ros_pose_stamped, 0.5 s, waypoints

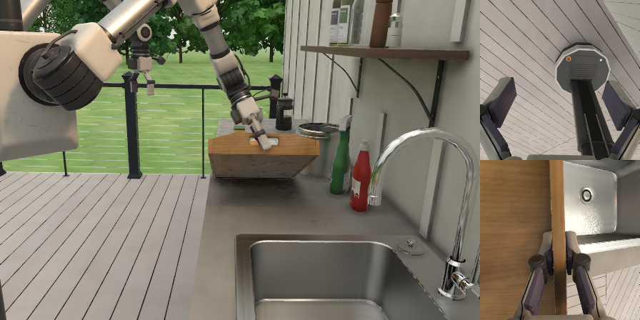R 564 -354 1143, 3 -61 -79, -63 -63 46, 11. L 564 248 1225, 0 0 -100, 0 -100 0, 96. Camera -278 -1055 1415, 70 66 -28, 69 -72 2
right_pose: {position: {x: 0.5640, y: -0.3543, z: 1.1426}, orientation: {x: 0.895, y: -0.309, z: 0.121, w: 0.297}}
right_gripper: {position: 0.0106}
left_pose: {position: {x: 0.5641, y: 0.2479, z: 1.2251}, orientation: {x: -1.000, y: 0.000, z: 0.001, w: 0.001}}
left_gripper: {position: 0.0960}

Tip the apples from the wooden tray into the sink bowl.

right_pose: {position: {x: 0.5352, y: -0.3800, z: 1.2306}, orientation: {x: 0.872, y: -0.269, z: 0.078, w: 0.402}}
right_gripper: {position: 0.0002}
left_pose: {position: {x: 0.5637, y: 0.2482, z: 1.2252}, orientation: {x: -1.000, y: 0.000, z: 0.001, w: 0.000}}
